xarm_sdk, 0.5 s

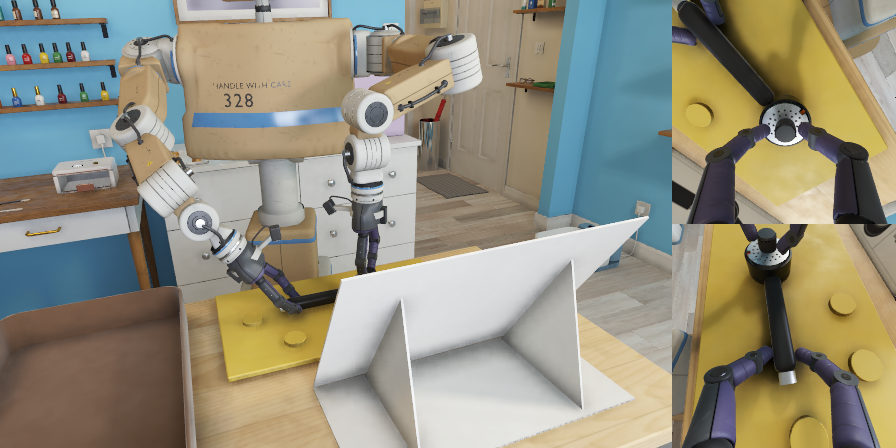R 438 60 29, -7 64 -76, 99 11 0, 25, tips 0 -21 146, 0 20 147. L 394 205 66, 0 0 -100, -94 35 0, 31, tips 0 24 146, 0 -24 146. Base. Camera 1210 140 501, -92 1 -38, 2 100 -4
right.set_servo_cartesian([437.5, 60.5, 29.4, 179.8, -40.3, 96.5])
right.set_gripper_position(169)
right.move_thumb(0.0, -21.3, 146.4)
right.move_index(0.0, 20.4, 146.9)
left.set_servo_cartesian([393.6, 204.7, 66.1, -179.9, 0.0, -110.2])
left.set_gripper_position(212)
left.move_thumb(0.0, 24.4, 145.9)
left.move_index(0.0, -23.6, 146.5)
base.move(0.0, 0.0, 0.0)

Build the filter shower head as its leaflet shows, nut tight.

right.set_servo_cartesian([437.7, 60.5, 29.3, 179.9, -40.3, 96.4])
right.set_gripper_position(164)
right.move_thumb(0.0, -20.9, 146.3)
right.move_index(0.0, 20.7, 146.8)
left.set_servo_cartesian([392.2, 206.9, 66.0, -180.0, -0.1, -110.3])
left.set_gripper_position(146)
left.move_thumb(0.0, 19.4, 145.9)
left.move_index(0.0, -18.6, 146.5)
